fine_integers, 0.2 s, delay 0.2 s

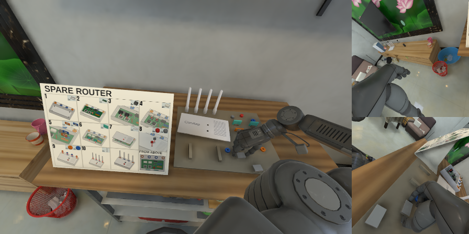R 157 -489 24, 0 0 -100, 58 82 0, 26, tips 15 18 124, 16 75 125, 6 44 74, -10 40 66, -21 39 59. L 296 417 327, 0 0 -100, -98 -17 0, 96, tips 15 12 123, 21 -106 124, 4 -106 125, -13 -107 122, -28 -104 102. Base. Head -39 40. Camera 108 -54 533, 52 -48 -70, -63 -77 7
15720,-48861,2381,9541,29914,-41,2609,1508,1842,12409,1550,7517,12548,626,4384,7386,-958,4009,6633,-2132,3868,5939,29568,41748,32705,-24063,20188,-55,9600,1508,1200,12308,2108,-10566,12423,400,-10620,12530,-1252,-10690,12154,-2812,-10438,10221,0,0,0,-6864,7004

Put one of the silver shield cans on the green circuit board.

15737,-48842,2407,9541,29912,-41,1529,1514,2505,12412,1560,6600,12553,624,4374,7360,-965,4031,6556,-2112,3860,5933,29581,41755,32695,-24075,20200,-45,9600,1508,1200,12309,2108,-10566,12423,400,-10620,12530,-1252,-10690,12154,-2812,-10438,10221,0,-1,0,-6858,7002
